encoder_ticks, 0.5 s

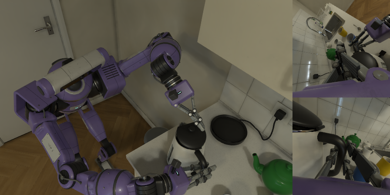R joints 110 24 -29 56 -78 50 -51, 799 247 141, 21 97 -14, 98 -20 5, 22. L joints 4 133 63 96 -97 69 14, 711 264 306, 83 10 -55, -26 -80 -54, 0. Torso joints 254. Camera 1000 -180 924, -58 41 -70, 57 82 1
3298,2322,1722,2687,1162,2614,1465,22,2097,3557,2764,3138,943,2834,2211,0,254

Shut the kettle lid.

3298,2323,1722,2688,1163,2616,1471,0,2121,3458,2733,3304,880,2851,2289,0,254
